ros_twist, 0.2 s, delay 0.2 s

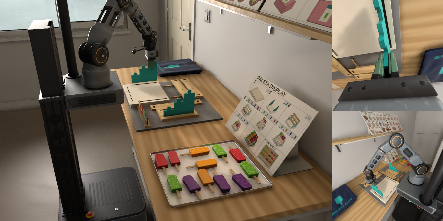R 412 284 157, 0 -1 -100, 2 100 -1, 9. Base. Camera 12 -1536 775, 23 86 -45, 96 -27 -1

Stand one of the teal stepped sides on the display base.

twist: {linear: {x: -0.001, y: -0.003, z: -0.003}, angular: {x: 0.00, y: 0.00, z: 0.00}}
gripper: {position: 0.000}
cmd_vel: {linear: {x: 0.000, y: 0.000}, angular: {z: 0.00}}
